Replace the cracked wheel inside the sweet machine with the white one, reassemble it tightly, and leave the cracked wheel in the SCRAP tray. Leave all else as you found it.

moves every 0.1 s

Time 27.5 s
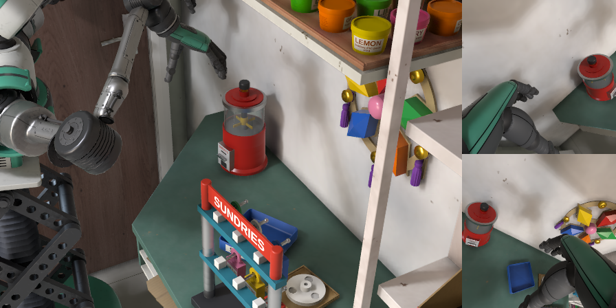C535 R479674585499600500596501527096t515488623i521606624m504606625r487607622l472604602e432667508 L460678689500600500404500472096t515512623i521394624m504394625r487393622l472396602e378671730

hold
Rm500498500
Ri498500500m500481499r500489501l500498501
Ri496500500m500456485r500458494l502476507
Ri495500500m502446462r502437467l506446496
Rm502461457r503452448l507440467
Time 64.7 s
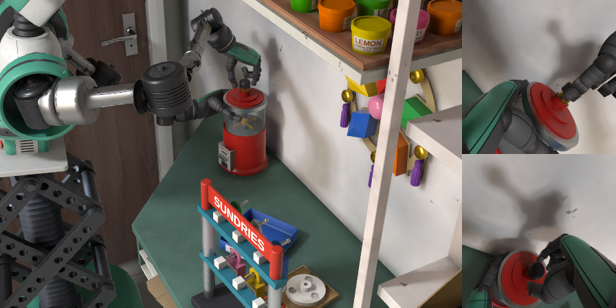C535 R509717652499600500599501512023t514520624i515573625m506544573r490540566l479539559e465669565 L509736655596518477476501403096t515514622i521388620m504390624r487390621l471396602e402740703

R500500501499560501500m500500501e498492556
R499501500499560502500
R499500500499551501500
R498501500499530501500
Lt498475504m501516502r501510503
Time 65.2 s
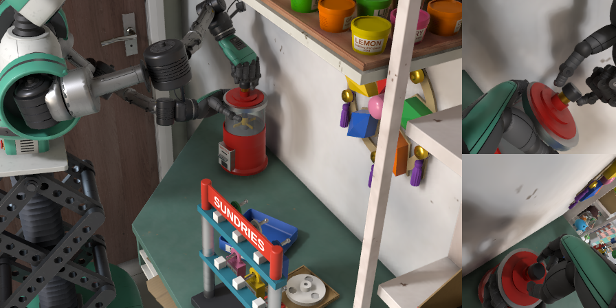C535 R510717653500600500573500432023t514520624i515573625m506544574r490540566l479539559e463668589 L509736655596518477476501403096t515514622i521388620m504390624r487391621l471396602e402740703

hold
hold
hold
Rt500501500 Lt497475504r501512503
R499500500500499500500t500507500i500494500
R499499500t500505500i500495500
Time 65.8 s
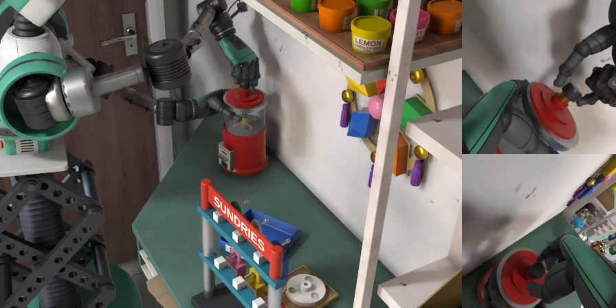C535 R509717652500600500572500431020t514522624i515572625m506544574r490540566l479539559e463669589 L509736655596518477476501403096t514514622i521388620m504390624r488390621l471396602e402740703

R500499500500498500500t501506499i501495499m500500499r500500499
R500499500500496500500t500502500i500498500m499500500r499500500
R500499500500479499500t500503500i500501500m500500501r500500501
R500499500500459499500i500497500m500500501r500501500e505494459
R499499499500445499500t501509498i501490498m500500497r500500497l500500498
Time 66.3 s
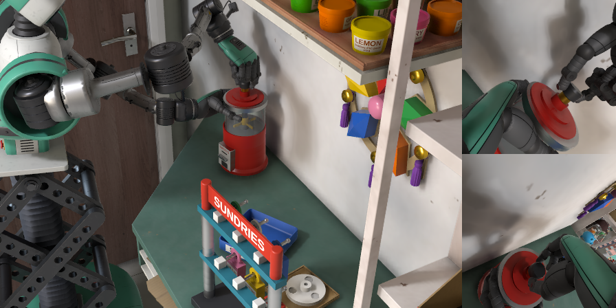C535 R510717653500600500589500454014t515527624i515569625m506543575r490540566l479539559e464668581 L509736655596518476476501403096t514514622i521388620m504390624r488390621l471396602e402740703

R499499499500441500500t501515495i502483495l501500497
R499498500500441500500t501516495i502484495m500500497r500500497e499506447
R500498500500441499500t501517495i503482495m500500497r500500497l501501497
R500497500501442499500m500500497r500500497
R500497499501444499500m500500497r500500497l500501498
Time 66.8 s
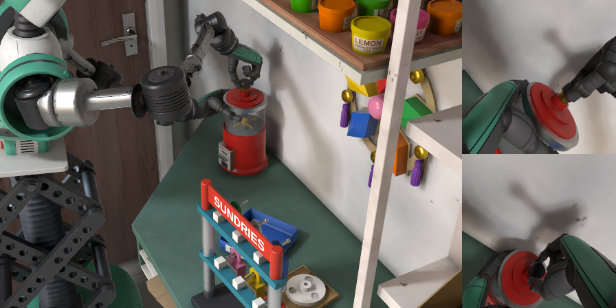C535 R509717652500600499585501552012t515528624i516567625m506544569r490540561l479540555e464671558 L509736655596518477476501403096t514514622i521388620m504390624r488390621l471396602e402740703

R500497500501447499500i502483495m500500497r500501497l500500498e499515486
R501497500501448500500
R501497500501448500500m500500497r500501497l500501498
R501498500501446500500
R501498500500445500500
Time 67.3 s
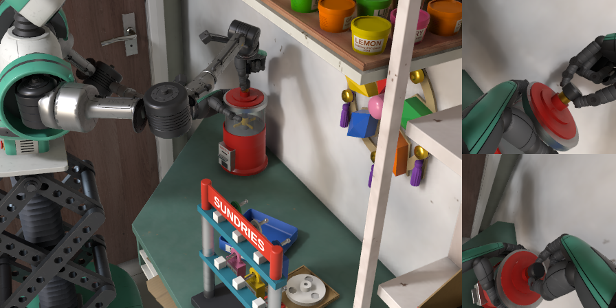C535 R509717652500600499519501598012t516528624i516567625m506544565r490541557l478541552e465680559 L509736655596518477476501403096t514514622i521388620m504390624r488390621l471396602e402740703

R501498501500443500500m500501498r500501499l500501499
R500499501501448500500e501497556
R499498501501467500500
hold
hold
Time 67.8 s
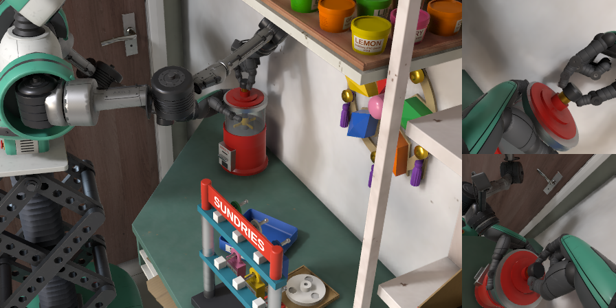C535 R510717652501600500445500583012t517528624i516567625m506545563r490542556l478542551e466681578 L509736655596518477476501403096t514514622i521388620m504390624r488390621l471396602e402740703

R499498500500501501500t499515496i502485496r499501499 Lt498475504m500516502r500511503l501503502
R499499500500502501500t500507498i501493498r500501500
R500499500500502500500t501500500i500501500r500499500
R500498500500506500500t501499500r500499500 Ll501506503
R500498500500525500500t501499500i500501500
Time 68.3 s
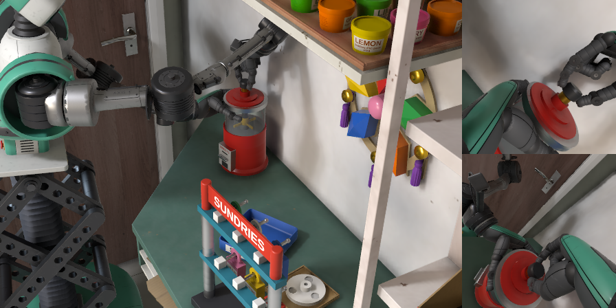C535 R510717652500600500448500586015t516526624i516568625m506545563r490542556l478542551e467681577 L509736655596518477476501403096t514514622i521389620m504390624r487390621l472396603e402740703

R499499500500545500500t500498500i500502500
R499499499500555500500t500497500i500504500e496494447 Ll501504502
R498499499501556501500i500502500
R498499500502554501500t500497500i500501500m500499503r500500502l500499501
R498499501502552501500t499498500i499501500m500500506r500499503l501498505
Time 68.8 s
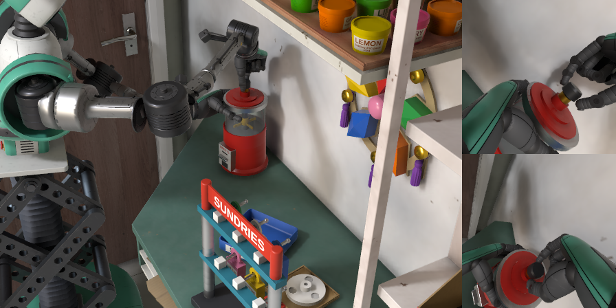C535 R510717652500600499533501595020t516523624i516571625m506544564r490542556l478542551e464678556 L509736655596518477476501403096t515514622i521389620m504390624r487391621l472397603e402740703

R499500501501552501500t499498500m500500506r500499507l500499503
R499500501500553501500m500500506l501498503
R499500501500555501500i500501500m500499505r500500504l501498503
R499500501500557501500m500500502r500500502
R500500501500559501500m500500502r500500502e503487544
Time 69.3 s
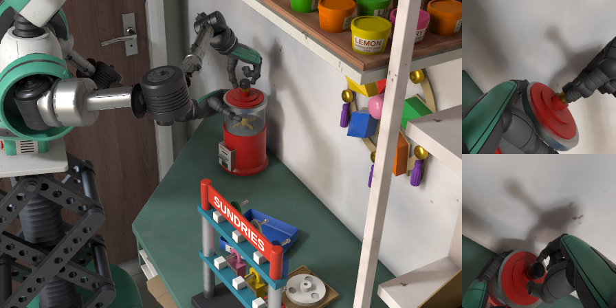C535 R509717652499600501595501530022t515521624i515573625m506543572r490540564l479538557e464670561 L509736655596518477476501403096t515514622i521389620m504390624r487391621l472397603e402740703

R500500501499559501500m500500502r500500502l500500502
R500500500499560501500
R499501500499560501500e495500558
R499501500499550501500l500501501
R498500500499528501500
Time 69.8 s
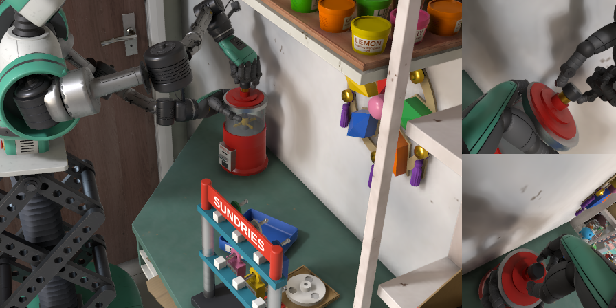C535 R510716652501600501577500437022t515521624i515573625m506543574r490540566l479538559e464668587 L509736655596518477476501403096t515514622i521389620m504390624r487391621l472397603e402740703

R498501499499509501500
R499500499
hold
Rt500505500i500496500
R500500500499499500500t500510500i500490500
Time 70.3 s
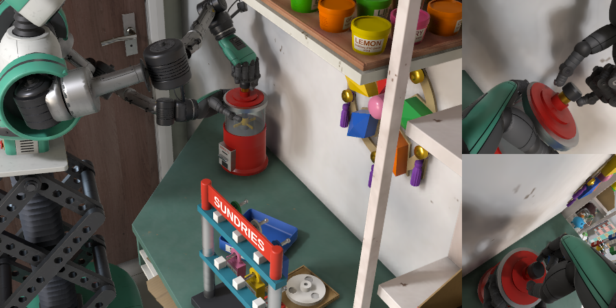C535 R509717652500600500572500431021t515522624i515572625m506543574r490540566l479539560e463668589 L509736655596518477476501403096t515514622i521389620m504390624r487391621l472397603e402740703

R500500500499498500500t500504500i500496500
R500499500500497500500t500508498i501491498m500500498r500500498l500500498
R499499500500487500500t501515495i502485495m500500497r500500497l501500497
R500499500500467500500t501516495i502484495m500500497r500500497 Lt497475504l500503502
R500498500500450500500t501517495i502482495m500500497r500500497l501501497e505495451
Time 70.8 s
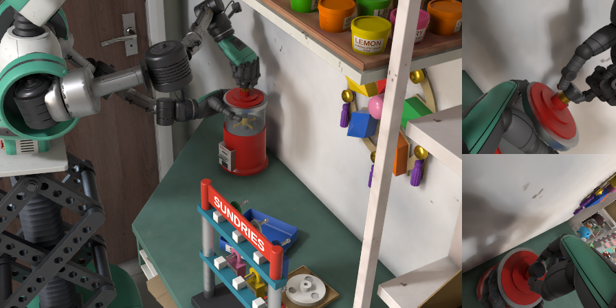C535 R510717652500600499585500448012t516528624i515567625m506543571r490540563l479539557e464668584 L509736655596518476476501403096t515514622i521389620m504390624r487391621l471396603e402740703

R499498499501442499500i503483495m500500497r500500497
R499498500501441499500m500500497r500500497l500500498
R499497500500441500500m500500497r500500497l500500498e498510451
R499497500500442500500
R499497500501444499500m500500497r500501497l500501498
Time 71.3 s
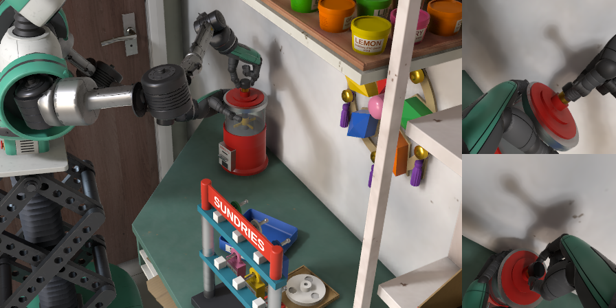C535 R510717652499600498589501545012t516528624i516567625m506544567r490540559l479540553e464671559 L509736655596518477476501403096t514514622i521389620m504390624r487391621l471396603e402740703

R500497500501446499500e498515481
R500497500501448499500
R500497501500448500500m500501498r499501499l500501499
R500497500500447500500
R500498500500445499500
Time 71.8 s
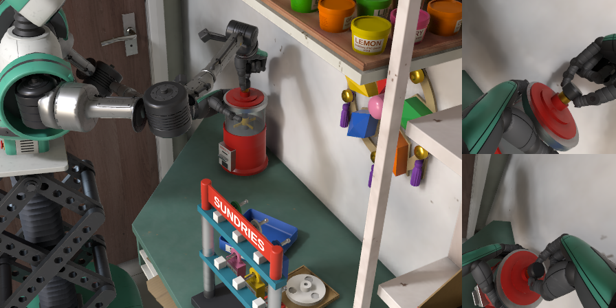C535 R510717652499600499517502598012t516528624i516567625m507544563r490542557l478542551e465680558 L509736655596518477476501403096t514514622i521389620m504390624r487391621l471396603e402740703

R499498500501443499500m500501499r500501499
R499498500500443500500e503499560
R498498501500459500500
R498498501500481499500
hold
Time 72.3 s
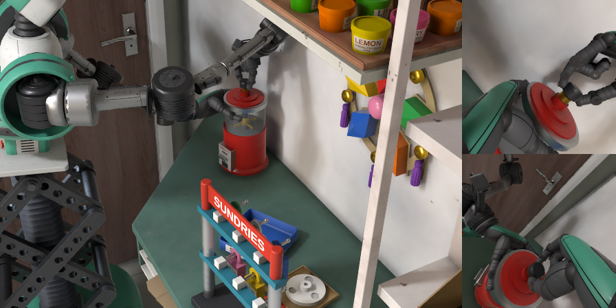C535 R510717652499600500445500583013t516528624i516566625m506545562r490543556l478542551e466681579 L509736655596518477476501403096t515514622i521389620m504390624r487391621l471396603e402740703

R499498499
R499499500500500500500
hold
hold
hold
Ri502485495
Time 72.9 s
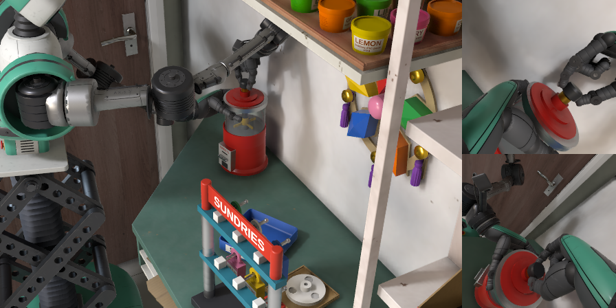C535 R509717652499600500444499583013t516528624i516566625m506545562r490543556l478542551e466681579 L509736655596518477476501403096t515514622i521389620m504390624r487391621l471396603e402740703

R499498500499502499500t500508498i501493498
R500498500499503499500t500499500i501500500
R500498500500503499500i500501500
R500498499500507500500t500499500i500502500 Lt496475504m501516502r501510502l501504502
R500499499500525500500t500499500i500502500
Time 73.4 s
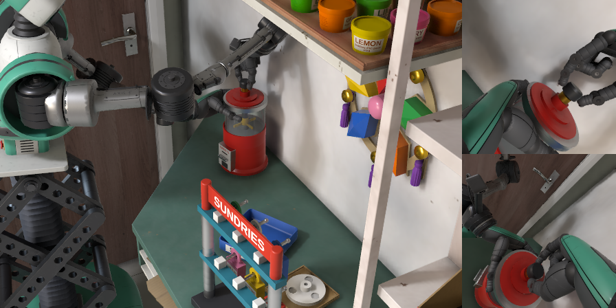C535 R509716653500600500451500587017t515525624i516569625m506545562r490543556l478542551e466681577 L509736655596518476476501403096t514514622i521389620m504390624r487391621l472396603e402740703

R500500499499545500500t500498500i500503500
R499500498500555500500t501498500i500502500e496495446 Lr501509502
R499499499501557500500t500497500m500499503r500499502l500499501
R499499500502554500500i500501500m500499506r500497503l500500503
R498500501501552500500i499502500r500498506l500499503
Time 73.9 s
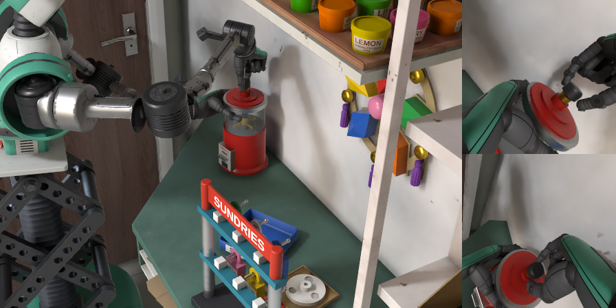C535 R510717652500600499541501591021t516521624i516571625m506544567r490540559l478541553e464678556 L509736655596518476476501403096t514514622i521389620m504390624r488390620l472396603e402740703

R499500501501552501500m500500506r500499504l501497504e497478497
R499499501501553501500m500500505r500500503l501498504
R499499501501555501500m500499505r500500502l501499503
R499500501500557500500m500500502r500500502
R500500501499559500500m500500502r500500502l500500502e503486545
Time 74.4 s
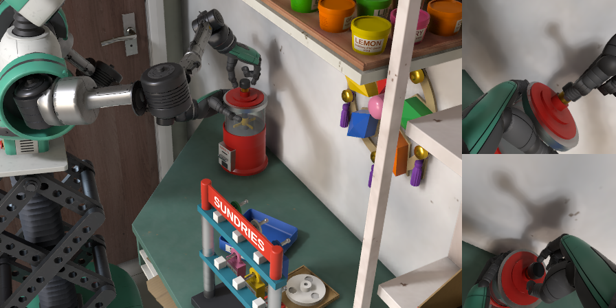C535 R509717652500600500598500520022t516521624i515573625m507544573r490540564l479539558e464669561 L509736655596518477476501403096t514514622i521389620m504390624r488390620l472396603e402740703

R500501501499559501500r500500502
R500500501500560501500r500500502
R500500500500560501500e495500557
R498500500499549501500
R498500500499527501500
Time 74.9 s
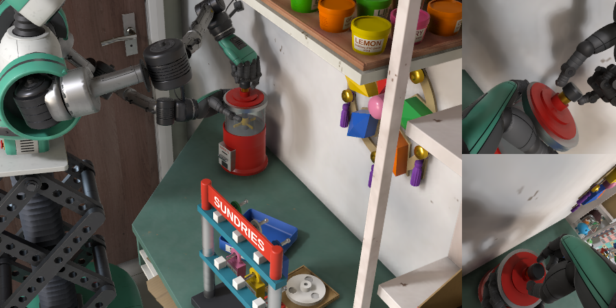C535 R510716652501600501578500437022t516521624i515573625m507544574r490540566l478539559e464667587 L509736655596518477476500403096t514514622i521389620m504390624r488390620l472396603e402740703

R498501500499509501500
hold
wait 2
Lt498475504r500509502l500503502
R500499499
hold
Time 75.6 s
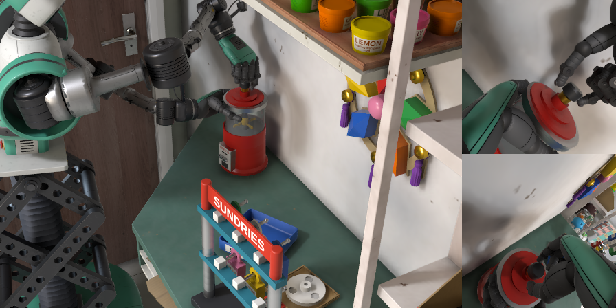C535 R510716652500600500572500431022t516521624i515573625m507544574r490540566l478539559e463668589 L509736655596518476476500403096t514514622i521389620m504390624r487390620l471396602e402740703

hold
hold
R500500500t499504500i500496500
R500500500500499500500i500490500
R500500501500498500500t500504500i500493500
R500500501500498500500t500504500i500495500
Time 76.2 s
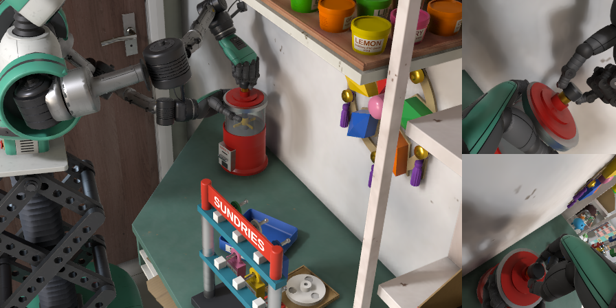C535 R510717652500600500573500432015t515525624i515567625m507544574r490540566l478539559e463668589 L509736655596518477476501403096t514514622i521389620m504390624r487390620l471396602e402740703

R499500500500488500500i500501500
R499499500501467499500t500499500i500498500
R500499500501449499500t500505499i501491498m500500499r500500499e505494449
R500499499500442499500t501512497i503483496m500500497r500500497l501501498
R499498499500441499500t501518495i503481494
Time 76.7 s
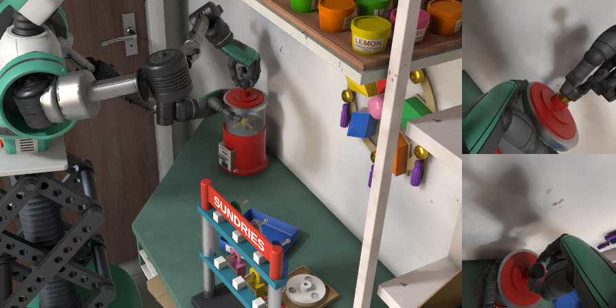C535 R510717652500600500600500496013t515526624i515565626m507544572r490540564l479539558e465667572 L509736655596518477476501403096t514514622i521389620m504390624r487390620l471396602e402739703

R498498500500441499500t501518495m500500497r500500497l501500497
R499498500500442499500t501519495i503481494m500500497r500500497l500500498e497512460
R499498499500444499500t501518495m500500497r500500497l500500498
R500498499500446500500m500500497r500500497l500500498
R501497499501448500500
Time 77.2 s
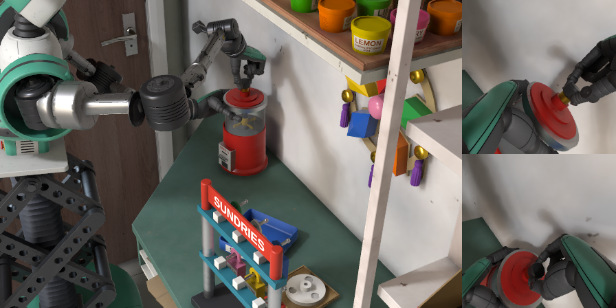C535 R509717652500600499559501581012t516528624i515566626m507544568r490540560l479540554e464673555 L509736655596518477476501403096t515514622i521389620m504390624r487390620l471396602e402741703

R501498500501449500500i503480493m500500497r500501497l500501498
R501498499500448500500
R501498500500446500500m500500497l500501498e506512532
R501498500500443500500
R500499500500443500500m500501498r500501499l500501498
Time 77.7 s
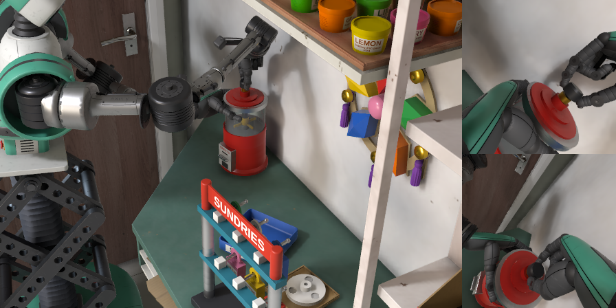C535 R510717652501600500469501595012t517528624i516566626m507544564r490541557l478541552e466681566 L509736655596518477476501403096t514514622i521389620m504390624r487390620l471396602e402740703

R499499500500459501500
R499498500500481501500
Rr499502499
hold
Rt499515496i502483495
Rt500506498i501493498r500499500
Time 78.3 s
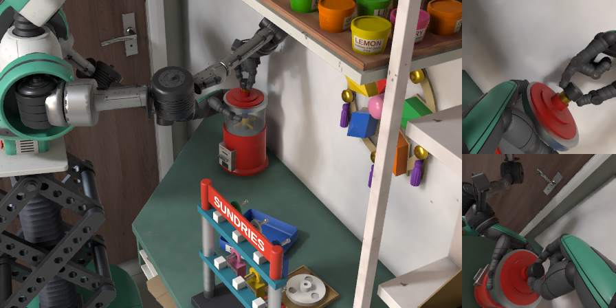C535 R510717652500600500445500583012t516528624i515565626m507545563r490543556l478542551e466681578 L509736655596518477476501403096t514514622i521389620m504390624r487390620l471396602e402740703

R500498499500502500500t501500500i500501500
R500497499500503500500t500499500
R499498499500504501500t500499500i500501500
R499499500500520501500t500498500i500501500e501499475
R500499500500541500500t500496500i500504500m500500501r500500501l500500501
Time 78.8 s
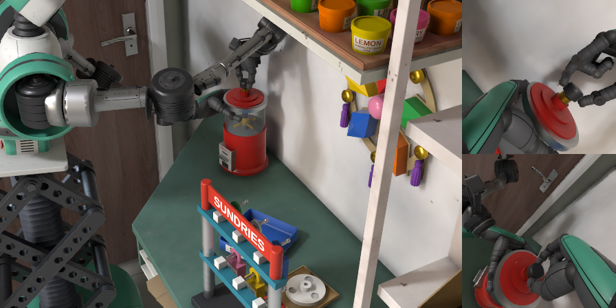C535 R510716652500600500455500589016t516525624i515568626m507545563r490542556l478542551e467681574 L509736655596518476476501403096t514514622i521389620m504390624r487390620l471396602e402740703

R499499499500554500500t499495500i500505500m500499505r500499504l500500503
R498499499501557501500m500500506l500499503
R498499500502555501500t499498500m499500506r500499507l501498505e493482467
R498499501501553500500m499500506l501499503
R498500502501552501500m500499505r500500504
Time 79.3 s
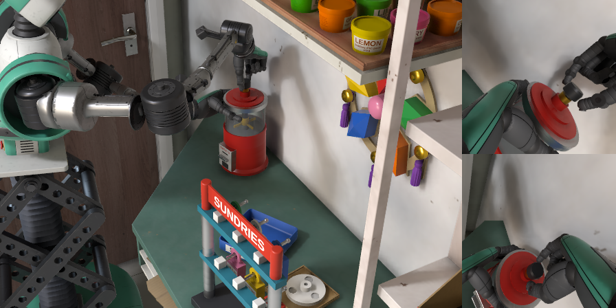C535 R510716652500600499546501589023t515520624i515573626m506544571r490540563l478540556e464675554 L509736655596518476476501403096t515514622i521389620m504390624r487390620l471396602e402740703

R499500502501552501500m500500502r500500502l500500502
R499500501501554501500m500500501r500500502
R499500501500556501500m500500501e503481531
R500500501500558501500l500500501
R500500501499560501500 Lt498475504m500516502l502504502
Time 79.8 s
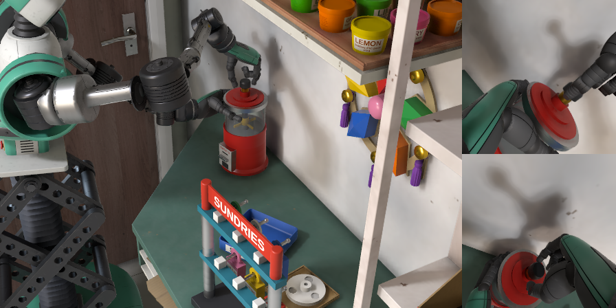C535 R509716652499600501597500524023t515520624i515573626m506544574r490540566l478540558e464666565 L509736655596518477476501403096t514514622i521389620m504390624r487390620l471396602e402740703

R500501500499560501500l501500501e499495557
R500500500499560501500
R499500500499553501500
R497501500499532501500l500499501
R498500500499512501500
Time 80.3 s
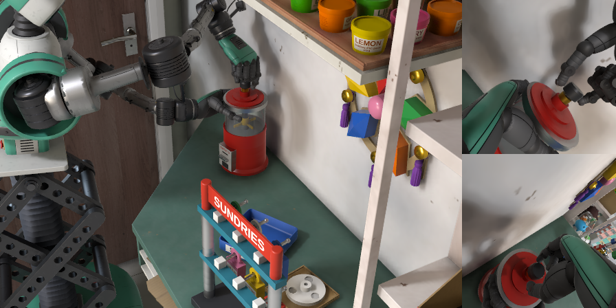C535 R510716652500600501575500434023t515520624i515573626m506544574r490540566l479540559e463666589 L509736655596518477476501403096t515514622i521389620m504390624r487390620l472396603e402740703

hold
hold
Rt500504500i500494500
R499500500500499500500t500510500i500493500
R499500500500498500500t500505500i500493499
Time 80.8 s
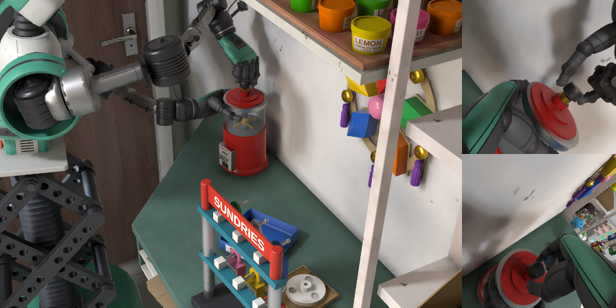C535 R510716652500600500572500431019t515523624i515570626m506544574r490540566l479539560e463667589 L509736655596518477476501403096t515514622i521389620m504390624r487390620l472396602e402740703

R499500500500498500500t500504500i500498499 Ll500504502
R499500500500491500500t500504499i501493498
R499500501500472500500t501511497i502486497m500500497r500500497l500501498e504494474
R500499500500454500500t501517495i503479494l501500497 Li501505502l500502501
R499498499500446499500t501517495i503479494m500500497r500500497l501501497e503496448
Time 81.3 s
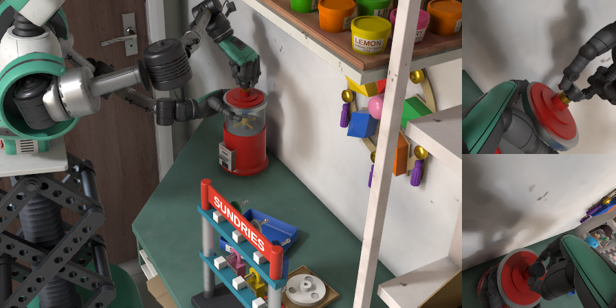C535 R510716652500600500588500452013t516528624i515568625m506544573r490540565l478539558e464665580 L509736655596518476476501403096t515514622i521389620m504390624r487390620l472396603e402740703

R499498500501444499500m500500497r500500497l501501497
R499498500500444499500m500500497r500500497
R499498500500444499500m500500497r500500497l500500498e498512458
R499498500500444499500m500500497r500500497l500500498
R499497500501445500500
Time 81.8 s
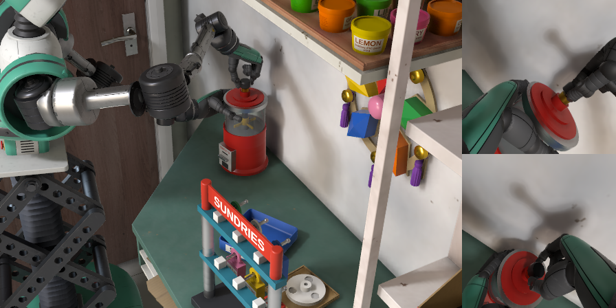C535 R510717652500600499589501546012t516528624i516567625m506544568r490540560l479540554e464669557 L509736655596518477476501403096t514514622i521388620m504390624r487390620l471396602e402740703

R500498500501447500500m500500497r500501497l500501498
R500498500501448500500
R500498500500448499500e505517513
R500498500500447499500m500501498r500501499l500501499
R500498500500446499500
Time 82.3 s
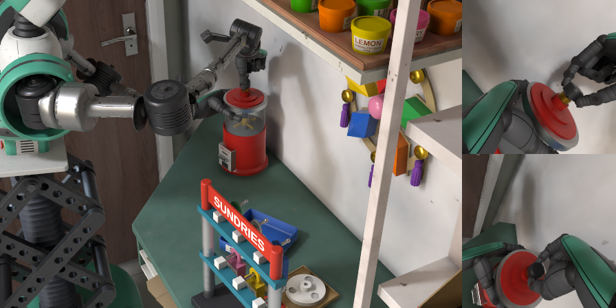C535 R510717652500600499517501599012t516528624i516567626m507544564r490541557l478541552e465679559 L509736655596518477476501403096t514514622i521388620m504390624r487390620l471396602e402740703

R500498500501446500500
R499497500501456499500t499517495i502481494r499501499
R499497500500470499500
R499499500499485499500
R500500500499494500500
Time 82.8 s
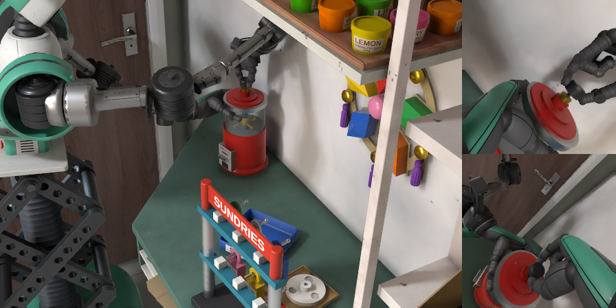C535 R509715652500600500446499584013t516528624i515566625m507545563r490543556l478542551e466681578 L509736655596518477476501403096t514514622i521388620m504390624r487390620l471396602e402740703

R500500500
hold
R499499500
R499494500e500494499
R500488499e499491500
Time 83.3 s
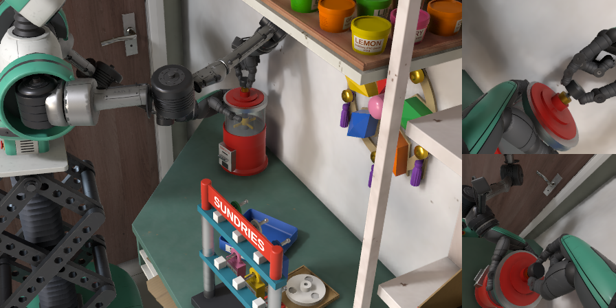C535 R509715652500600500445500583013t516528624i515566625m507545563r490543556l478542551e466680579 L509736655596518477476501403096t514514622i521388620m504390624r487390620l471396602e402740703

R502480496500503500500e499488497
R504478492500506500500
R509484485500511500500
R512493479500515500500
R514502476500518500500
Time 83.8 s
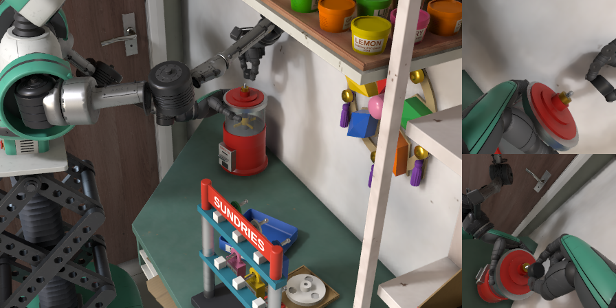C535 R513707647500600500457500590013t516528624i515566625m507545563r490543556l478542551e466676573 L509736655596518476476501403096t514514622i521388620m504390624r487390620l471396602e402740703

R514507476501519500500
R513511478501519500500
R512514479500519500500
R511517481500519500500
R511519481500520500500
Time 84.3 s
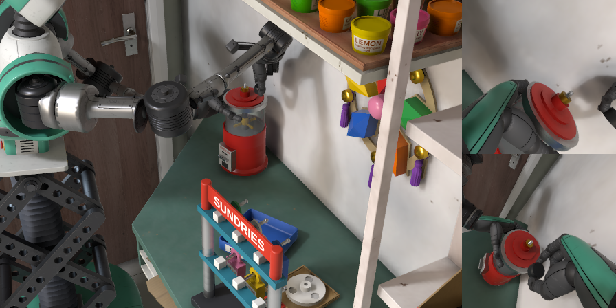C535 R519713636500600500489500599013t516528624i515566625m507545563r490543556l478542551e465680557 L509736655596518476476501403096t514514622i521388620m504390624r487390620l471396602e402740703

R511520481500520500500e493505473 L499496500499500498500
R511521482500519500500e493504476 L499492501498500496500e495504497
R510522483501519500500e493505479 L499487501498500496500e493506494
R509522484501519500500 L498482501499500497500e496504495
R509523483500519500500 L498476500
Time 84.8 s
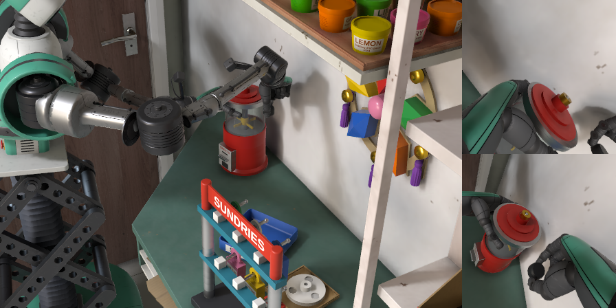C535 R524725627500600501523499597013t516528624i515566625m507545563r490543556l478542551e461683545 L509732655596513476476500403096t513514622i521388620m503390624r486390620l471396602e400742702

R509524484500519500500 L499472500
R510524484500519500500 L500465499500500499500
R509525484500520500500 L499463500e511492500
R509524484500520500500 L499458499t500476504i500505502m503517502r502510503e513490500
R509525484500519500500 L499456500e517486503
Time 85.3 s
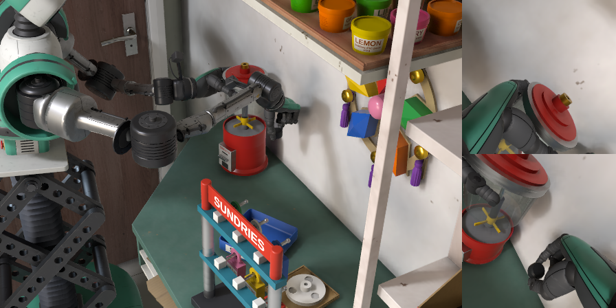C535 R529738618500600500555500583013t516528624i515566625m507545563r490543556l478542551e458686538 L509716655596513476476500403096t513514622i521388620m503390624r487390620l471396602e405739702

R509524483500519500500t499517494r500501500 L499454500e519484502
R509525484500519500500 L498455501e518485501
R509524484501519500500 L495458506500498499500e514488499
R509524484501519500500 L491464512501495499500e510490500
R509524484500520500500 L486474522501492499500e503495504
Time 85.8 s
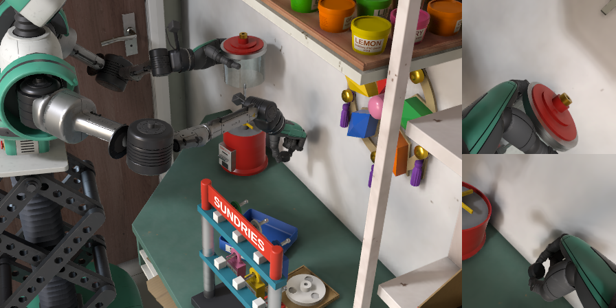C535 R534750610500600501580500561013t514528624i515566625m507545563r490543556l478542551e456688536 L507695658597512479479500402096t514514622i521388620m503390624r487390620l471396602e413732702

R509524484499520500500 L481485530500489500500e496500507
R509525484500519500500 L478496537500487500500e488508508
R509524485500519500500 L476501540500486499500e485509509
R509525484500519500500 L476504540500486499500e484508512
R509524484500520499500 L476504540500486499500e483509509
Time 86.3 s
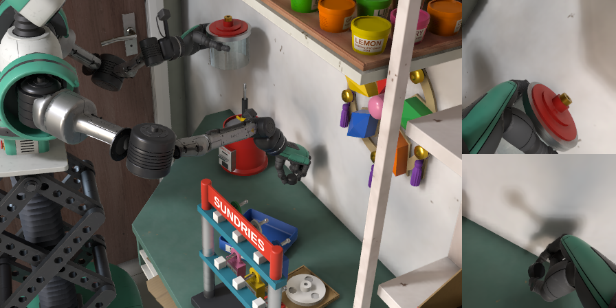C535 R539763602500600501595500531013t514528624i515566625m507545563r490543556l478542551e457692537 L497693676599512500500500400096t514514622i521388620m503390624r487390621l471396602e407735706

R509528484500519500500 L478504537500486500500t500476504m502516502r502511503e482513502
R508531486500517500500 L479504534500487500500e482515497
R505530491500511500500 L484502526500490499500e485514493
R501526496500505500500 L488501519500493499500e489510495
R500518499 L493500510500496500500e495504498
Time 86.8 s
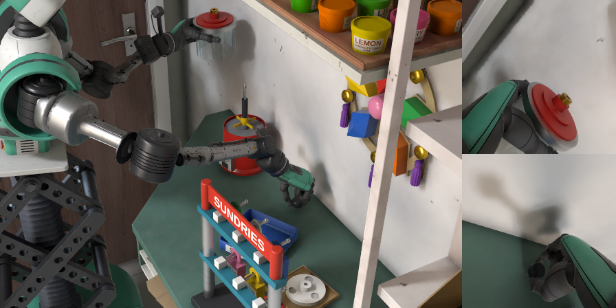C535 R542777596500600501600500508013t514528624i515566625m507545563r490543556l478542551e458698541 L488695692598512518518500402096t514514622i521388620m503390624r487390621l471396602e399741706

R500512499 L497499504500498500500
R500505500500500499500
hold
Rt502518495
hold
R500500500500500500500
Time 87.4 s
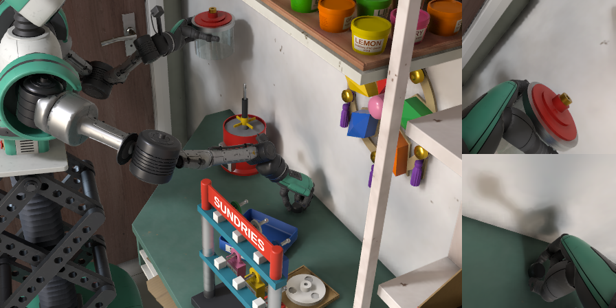C535 R543781596501600501600499507013t514527624i515566625m507545563r490543556l478542551e458699542 L487695694597512520521500402096t514514622i521388620m503390624r487390621l471396602e399741706

hold
hold
hold
R500499500
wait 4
R499500499t501509498i502491498
